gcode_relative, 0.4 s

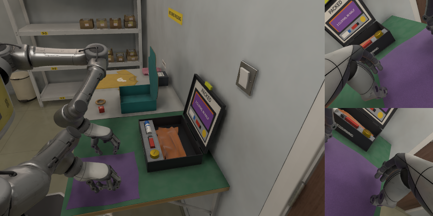R 479 -234 54, 11 0 -99, 99 -3 11, 44, tips 14 21 135, 26 80 136, 7 81 135, -11 43 71. L 487 -50 54, 10 0 -99, -99 3 -10, 43, tips 14 -21 134, 26 -81 135, 7 -81 135, -11 -43 72. Base. Camera 563 -743 701, 20 82 -53, 97 -22 2

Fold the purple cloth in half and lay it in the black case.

T1 G91 G1 X-12.0 Y-4.6 Z-7.8 A0.2 B-0.2 C0.0 S44.0
T2 G91 G1 X-13.0 Y-5.2 Z-5.6 A0.0 B-0.2 C0.0 S43.6
